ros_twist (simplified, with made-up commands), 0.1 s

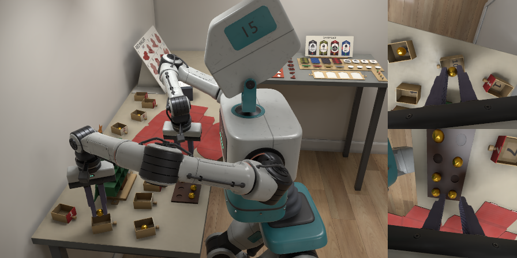R 267 -147 863, -4 -26 -97, 98 -18 0, 31. L 536 128 870, 0 0 -100, 98 22 0, 21. Base. Camera 255 989 1649, -2 -86 -50, -100 4 -3

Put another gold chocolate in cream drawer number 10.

right_twist: {linear: {x: -0.002, y: -0.002, z: -0.013}, angular: {x: 0.00, y: 0.00, z: 0.00}}
right_gripper: {position: 0.031}
left_twist: {linear: {x: 0.000, y: 0.000, z: -0.011}, angular: {x: 0.00, y: 0.00, z: 0.00}}
left_gripper: {position: 0.020}
cmd_vel: {linear: {x: 0.000, y: 0.000}, angular: {z: 0.00}}
